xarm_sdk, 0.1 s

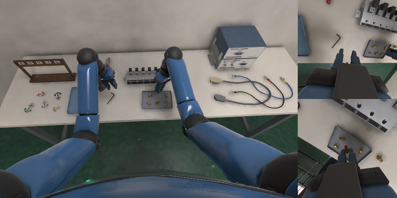R 571 -81 76, -13 24 -96, 61 -75 -27, 13. L 572 160 123, 8 -21 -97, 0 -98 21, 26. Camera 97 -3 791, 50 -3 -86, -5 -100 0
right.set_servo_cartesian([570.9, -80.9, 75.6, -164.4, -2.7, 38.4])
right.set_gripper_position(121)
left.set_servo_cartesian([571.6, 159.6, 123.1, 167.6, -4.5, 0.9])
left.set_gripper_position(239)

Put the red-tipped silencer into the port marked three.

right.set_servo_cartesian([579.3, -75.9, 85.9, -161.5, -9.0, 44.1])
right.set_gripper_position(3)
left.set_servo_cartesian([586.9, 136.3, 135.5, 164.3, -3.5, 1.0])
